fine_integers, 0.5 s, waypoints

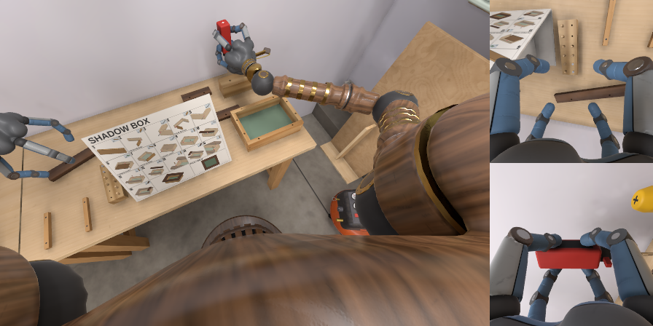R 857 -140 279, 97 26 1, -18 69 -71, 56, tips 0 -37 177, 36 -1 177, -1 39 177, -38 2 177. L 513 498 221, -1 -20 -98, -83 55 -11, 108, tips 0 64 179, 63 0 179, 0 -64 179, -64 0 179. Base. Camera 94 -15 745, 41 -11 -91, -26 -97 0
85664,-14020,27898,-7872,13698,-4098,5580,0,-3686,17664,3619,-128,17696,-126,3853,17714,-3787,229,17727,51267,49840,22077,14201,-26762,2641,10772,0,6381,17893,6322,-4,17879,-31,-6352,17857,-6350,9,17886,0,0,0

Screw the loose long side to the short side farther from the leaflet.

85038,-7483,37771,-5741,14966,-6605,4070,0,-634,15987,-682,677,15096,272,-645,14915,812,-776,14828,51828,47519,11819,14886,-26870,2884,10814,0,6350,17891,6365,-5,17874,-31,-6351,17857,-6341,9,17884,15,0,5
